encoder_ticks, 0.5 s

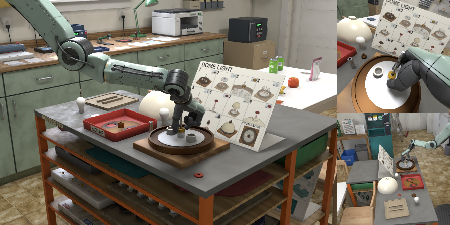R joints 31 33 50 42 -77 -56, 656 -159 86, -14 31 -94, 91 41 0, 22, tips 19 28 149, 20 85 150, 8 52 89, -13 48 79. Torso joints 836. Base. Camera 148 -1456 606, 32 90 -31, 94 -33 -1
2395,2418,2614,2521,1173,1414,22,19,28,149,20,85,150,8,52,89,-13,48,79,836,0,0,2048

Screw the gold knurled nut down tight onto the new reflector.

2392,2475,2512,2527,1152,1321,10,20,34,148,20,78,149,8,52,89,-13,48,80,836,0,0,2048
